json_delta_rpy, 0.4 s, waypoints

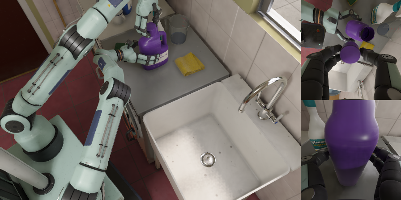R 770 241 970, 92 -20 -34, -21 -98 1, 108, tips 0 -66 176, 15 64 178, -15 65 178. L 741 184 1186, 6 0 -100, 98 18 6, 47, tips 0 35 176, 15 -34 178, -15 -35 178. Camera 178 -529 1998, 31 43 -85, 75 -66 -6

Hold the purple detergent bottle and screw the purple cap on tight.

{"right": {"position": {"x": 8.5, "y": -1.3, "z": -0.2}, "rotation": {"roll": 0.1, "pitch": -0.1, "yaw": 0.3}, "thumb": {"thumb_x": 0.0, "thumb_y": 0.4, "thumb_z": 0.1}, "index": {"index_x": 0.0, "index_y": -0.4, "index_z": 0.0}, "middle": {"middle_x": 0.0, "middle_y": -0.4, "middle_z": 0.0}}, "left": {"position": {"x": -0.1, "y": 0.0, "z": 0.0}, "grip": 0.21, "thumb": {"thumb_x": 0.0, "thumb_y": -24.5, "thumb_z": -7.4}, "index": {"index_x": 0.0, "index_y": 18.7, "index_z": -4.7}, "middle": {"middle_x": 0.0, "middle_y": 19.9, "middle_z": -5.0}}}
